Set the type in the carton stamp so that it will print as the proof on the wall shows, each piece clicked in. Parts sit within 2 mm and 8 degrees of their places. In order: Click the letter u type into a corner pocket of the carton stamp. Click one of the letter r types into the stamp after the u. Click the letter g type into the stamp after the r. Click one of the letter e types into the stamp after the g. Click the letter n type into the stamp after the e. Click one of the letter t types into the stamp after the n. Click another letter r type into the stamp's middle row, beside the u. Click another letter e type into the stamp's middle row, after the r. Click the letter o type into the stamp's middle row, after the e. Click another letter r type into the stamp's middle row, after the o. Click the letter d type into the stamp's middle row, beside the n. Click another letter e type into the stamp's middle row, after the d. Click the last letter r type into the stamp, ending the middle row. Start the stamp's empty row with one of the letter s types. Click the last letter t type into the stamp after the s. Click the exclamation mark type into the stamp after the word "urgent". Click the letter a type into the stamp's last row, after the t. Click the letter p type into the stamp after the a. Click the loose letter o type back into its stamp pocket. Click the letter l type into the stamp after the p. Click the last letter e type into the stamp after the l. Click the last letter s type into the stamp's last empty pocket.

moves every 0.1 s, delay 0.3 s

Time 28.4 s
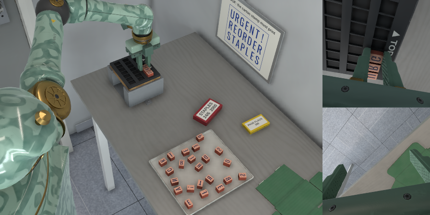C548 R528705283500600500502500600110e483653228 L486742512500600501585500552021e427661481

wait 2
L500500500500500500510
L500500500500500500506
hold
L499500500
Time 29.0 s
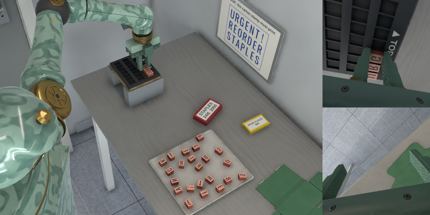C548 R528704283500600500502500600110e483653228 L486742512500600501585500552026e427661481

L499498500
L499488500e496500500
L501479497
L507482484500501500500
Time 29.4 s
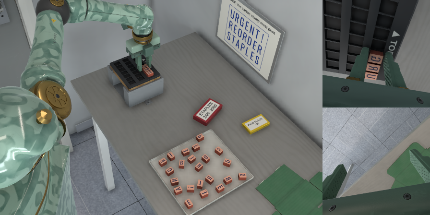C548 R528704283500600500502500600110e483653228 L486743513500600500585500552027e427661481

L514492468
L520500454499501500500
L524504447499501500500
L525507444
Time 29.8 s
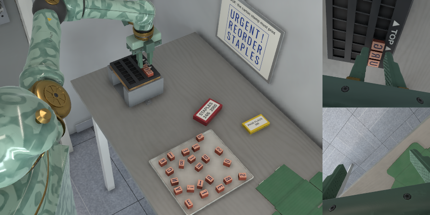C548 R528704283500600500502500600110e483653228 L488736508500600501586500551027e425660480

L525509444500501500500
L525510445500502500500
L525511445499502500500
L525512445
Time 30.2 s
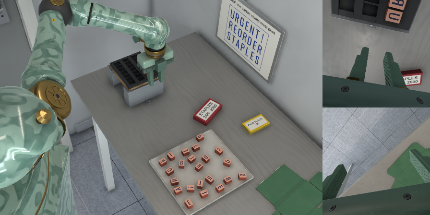C548 R528704283500600500502500600110e483653228 L499739486500600500586500551027e429662481

L524513445499501500500
L524514446500501500500
L524515447500502500500
L523515451e537532486
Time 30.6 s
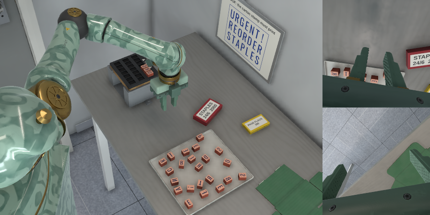C548 R528704283500600500502500600110e483653228 L511744460500600500587500549027e443677481

L519515458
L513513471500501499500
L507512482
L503507492
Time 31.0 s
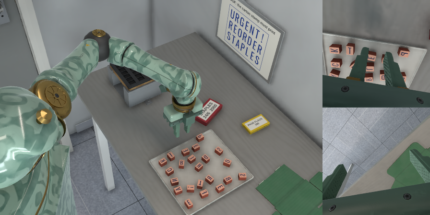C548 R528704283500600500502500600110e483653228 L520750441500600500588500547027e455688477

hold
hold
hold
L498510501500501500500
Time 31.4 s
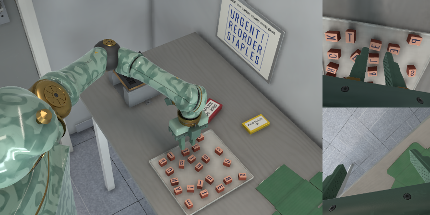C548 R528704283500600500502500600110e483653228 L523754434500600500589500546027e462694473

L497520502
L497520502
L498514501
L499509500
L500506500
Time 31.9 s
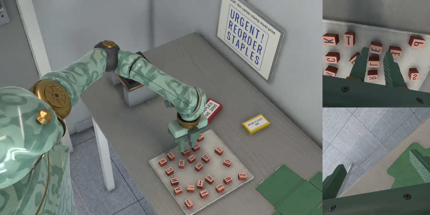C548 R528704283500600500502500600110e483653228 L522759435500600500589500545027e462696473

hold
hold
hold
L499500500500500500473
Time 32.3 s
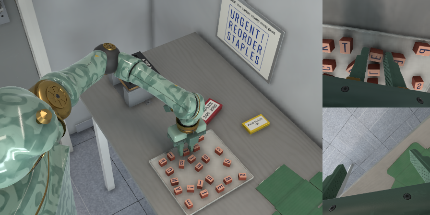C548 R528704283500600500502500600110e483653228 L522764435500600500589500545027e461698473

hold
hold
L500499500
hold
